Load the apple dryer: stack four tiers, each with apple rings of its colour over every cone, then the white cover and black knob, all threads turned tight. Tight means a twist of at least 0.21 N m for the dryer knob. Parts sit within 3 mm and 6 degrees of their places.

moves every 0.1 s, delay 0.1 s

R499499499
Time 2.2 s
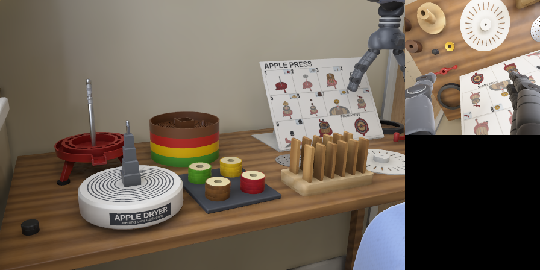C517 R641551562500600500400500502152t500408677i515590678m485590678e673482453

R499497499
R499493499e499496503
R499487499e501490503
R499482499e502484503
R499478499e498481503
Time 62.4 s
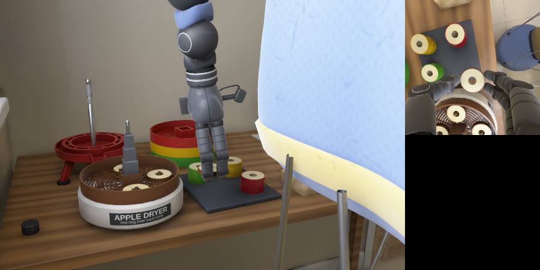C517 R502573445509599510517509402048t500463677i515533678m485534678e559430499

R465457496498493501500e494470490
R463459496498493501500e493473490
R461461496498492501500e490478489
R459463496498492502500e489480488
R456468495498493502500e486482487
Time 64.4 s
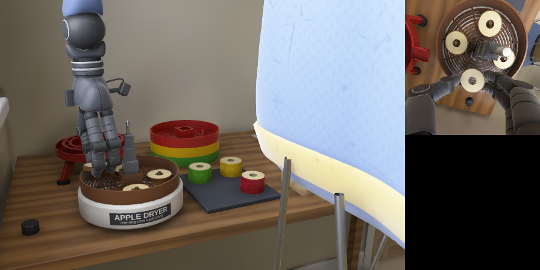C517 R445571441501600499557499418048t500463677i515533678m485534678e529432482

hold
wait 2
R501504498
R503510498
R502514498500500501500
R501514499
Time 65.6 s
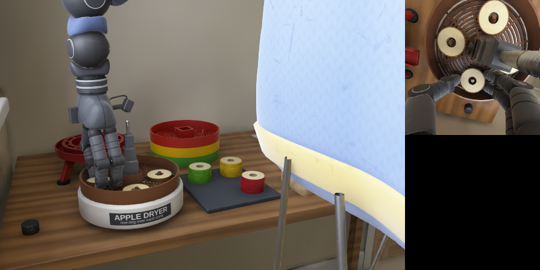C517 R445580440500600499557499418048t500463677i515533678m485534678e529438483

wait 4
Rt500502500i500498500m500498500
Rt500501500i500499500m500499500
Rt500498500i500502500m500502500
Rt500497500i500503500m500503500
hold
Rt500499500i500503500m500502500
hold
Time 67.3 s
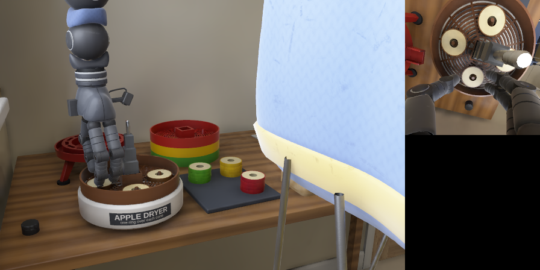C517 R445575441500600500557500418055t500460677i515538678m485538678e529434482

R479484539
R488490550
R499493554501501500500e510496507
R509495553501502500500e516496511
R515495552e521496514
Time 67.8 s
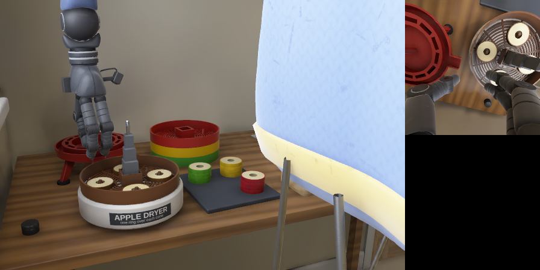C517 R437568462501600499556499417055t500460677i515538678m485538678e531430483

R520497551
R522498550500501500500
R526499548500502500500
R528499547
R530499546501501500500e526499514
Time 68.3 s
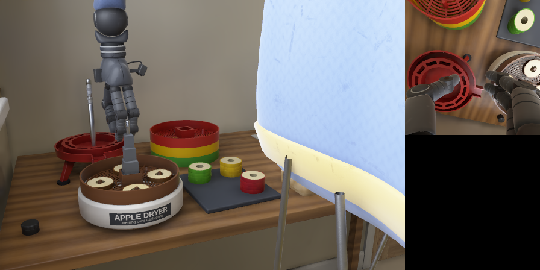C517 R447567490500600499554499416055t500460677i515538678m485538678e544428491

R531500544501501500500e526498513
R532499543501501500500e527500513
R534500542501501500500e528502513
R536501541501502500500e528502512
R537500540e529503512
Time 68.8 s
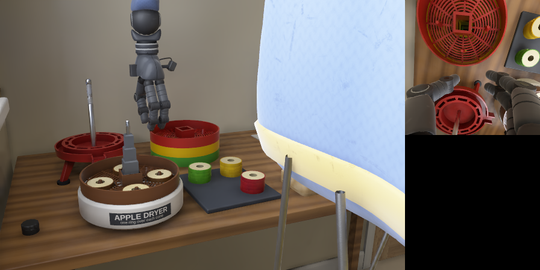C517 R464567514500600500552500415055t500460677i515538678m485538678e560427499

R536500537500501500500e532513514
R533500533e530516513
R528501526
R518498517
R510498507
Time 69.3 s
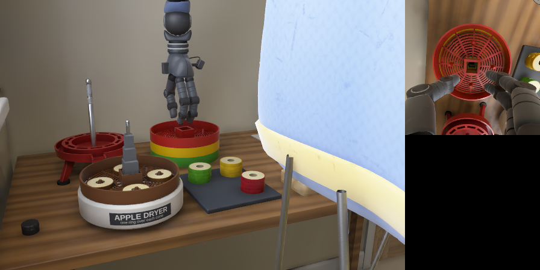C517 R482568533499600500551500414055t500460677i515538678m485538678e576430505

R503498501
hold
hold
hold
hold
hold
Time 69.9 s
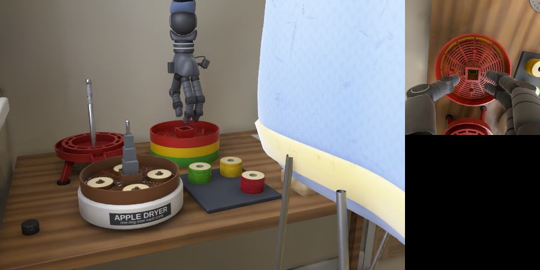C517 R485568535500600500551500414055t500460677i515538678m485538678e579430505

hold
hold
hold
R499498499
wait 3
R499506497
R498513497500501500500
R498519497
R499520498
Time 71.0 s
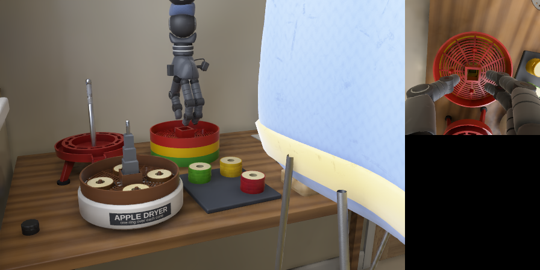C517 R485571535500600500550500414055t500460677i515538678m485538678e577432506

R500518499
R500513499
R500507499
hold
hold
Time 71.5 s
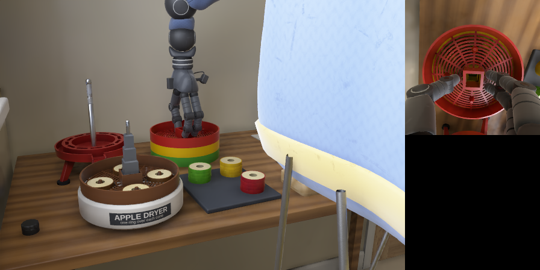C517 R484580535500600500550500413055t500460677i515538678m485538678e576438506

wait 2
Rt500505500i500496500m500495500
Rt500506500i500495500
Ri500495500m500495500
Rt500506500i500495500m500495500
Rt500506500i500495500m500495500
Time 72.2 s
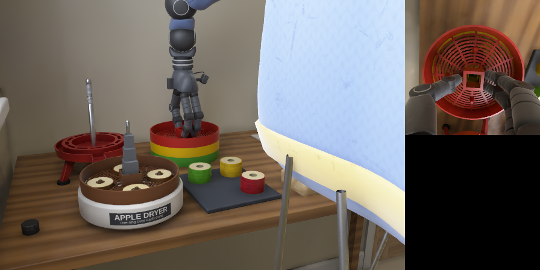C517 R484580535500600500550500413046t500466677i515534678m485534678e576438506

Rt500506500i500495500m500495500
Rt500502500i500499500m500499500
Rt500506498i500496499m500496499
Rt500510497i500493498m500492498
Rt500513496i500490497m500490497
R500497498t500512496
R500491498t500513496i500490497m500489497
R499482498
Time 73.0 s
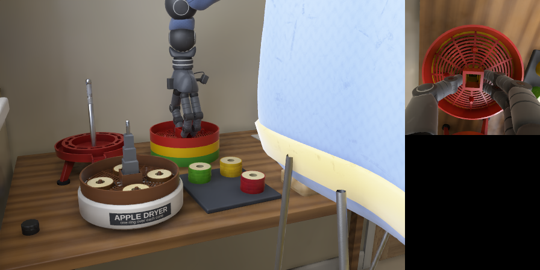C517 R484580535500600500550500413038t500470677i515530678m485531678e576438506

R498471494e500484498
R497463489500501500500e500478497
R494457481
R492457472500502499500
R490459464500503499500
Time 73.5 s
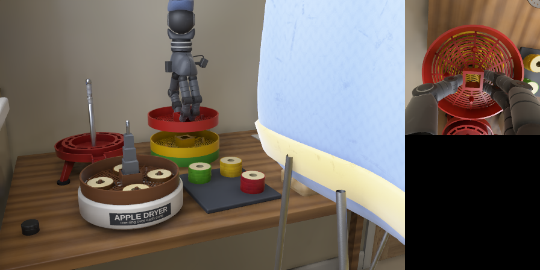C517 R483565531499600500549501413038t500470677i515530678m485531678e579427505

R489464460500503499500
R488468456500502500500
R487472454499502500500e492485494
R487476452499503499500e488487493
R486480451499503499500e486490493
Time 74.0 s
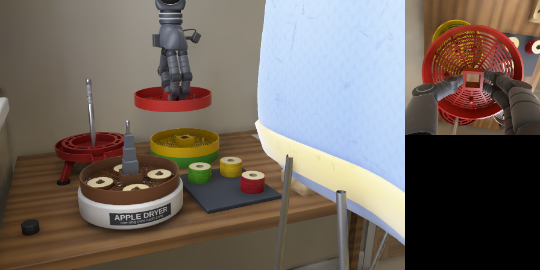C517 R478547510499600501545501411038t500470677i515530678m485531678e578416502

R485483450500503500500
R485486449500502500500
R486489447499502500500
R486491447499503500500
R485494447e476500491
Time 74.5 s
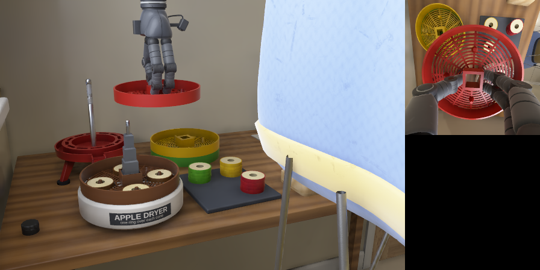C517 R470539484500600501541501409038t500470677i515530678m485531678e570412499

R485497448500502499500e472500489
R485499448500502499500e472502489
R486502451499503500500e474506490
R488504458
R491504466500501500500
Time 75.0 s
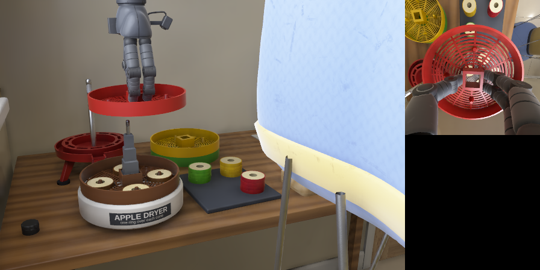C517 R463538458500600501536501407038t500470677i515530678m485531678e557411493

R494503475
R495502483
R497500491499500500500
hold
hold
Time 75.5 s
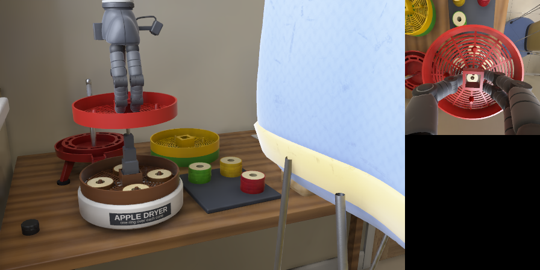C517 R459541446500600501535500406038t500470677i515530678m485531678e549414490

hold
hold
R500509498
R500521498
R500532498501500501500
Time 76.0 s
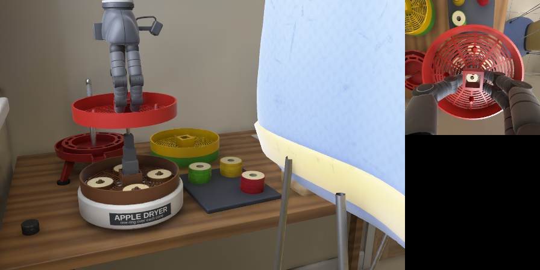C517 R459542446500600500535500406038t500470677i515530678m485531678e549415490

R500535499
R500534499e493523502
R500528499500500500500
R500522498
R500518498
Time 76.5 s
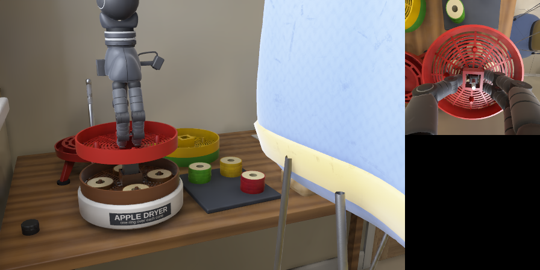C517 R459559446500600501535501406038t500470677i515530678m485531678e546426492

R499514499
R500512499
R500511499
R499512499
R499512499
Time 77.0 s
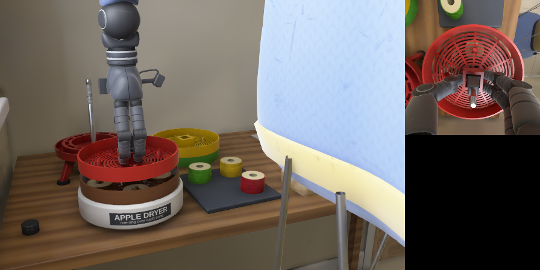C517 R460567446500600500535500406038t500470677i515530678m485531678e544432492

R499510499
R499506499
hold
hold
Rt500509497i500492498m500492498
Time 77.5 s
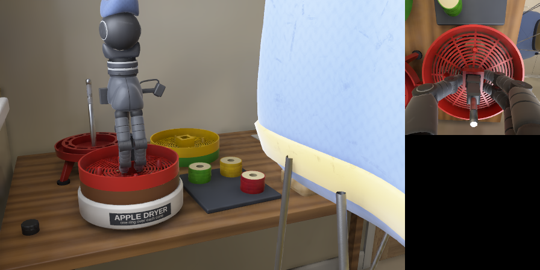C517 R460572446500600500535500406038t500470677i515530678m485531678e544435492

Rt500503499i500497499m500497499
Rt500499500i500501500m500501500
Rt500498500i500502500m500502500
Rt500497500i500503500m500503500
Rt500496500i500504500m500504500
Rt500492500i500507500m500506500
Rt500494500i500504500m500504500
hold
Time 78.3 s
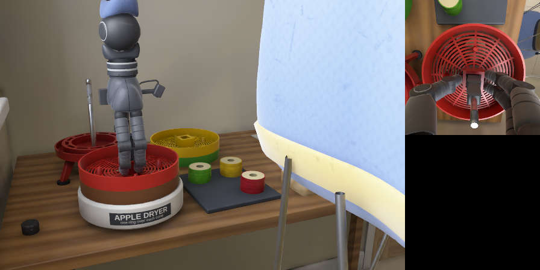C517 R459572446500600500535501406049t500465677i515536678m485536678e544436492

hold
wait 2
R499497498
R500490498e499492498
R501480499
R508470501500499500500
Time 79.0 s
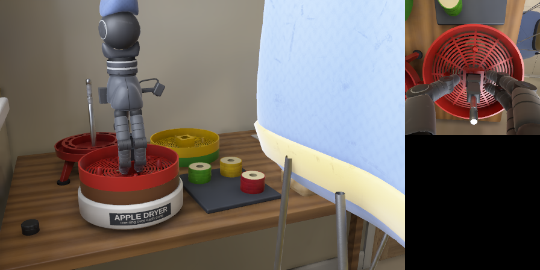C517 R459571446500600501535501406055t500461677i515538678m485538678e544434492

R519467503500498499500
R533477508501497498500
R545492511501496497500
R551504513501495497500e533494514
R551509513501494497500
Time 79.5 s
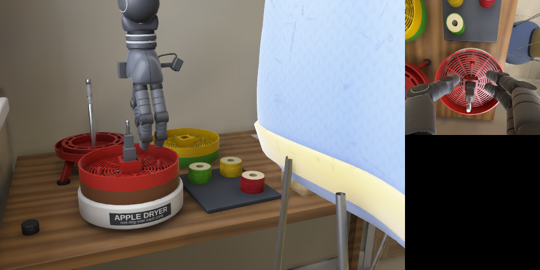C517 R472559449501600502539501408055t500461677i515538678m485538678e555424496

R549512512501494496500
R549514512501495496500
R549515512501495497500e532506512
R549516512501495497500e532504511
R549516512501495497500
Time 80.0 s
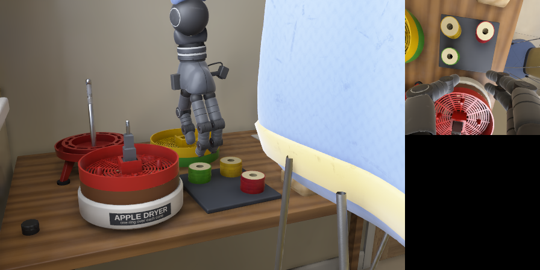C517 R499566457506600504548501412055t500461677i515538678m485538678e573425503

R547517511501495497500
R545516510501495497500
R539515509501496497500e526507507
R529511507501497498500
R518506504
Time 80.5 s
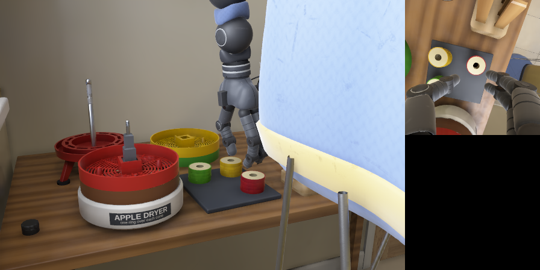C517 R523575463509599506556500417055t500461677i515538678m485538678e589428508

R508502501
R503500499
hold
hold
hold
hold
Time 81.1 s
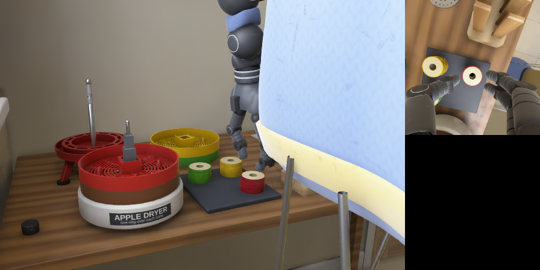C517 R529577464510599507557500418055t500461677i515538678m485538678e592429508

hold
R498505499t500495500i500505500m500505500
R497512499
R497516499m500504500
R498517499
R499515499
R500512499e505519503
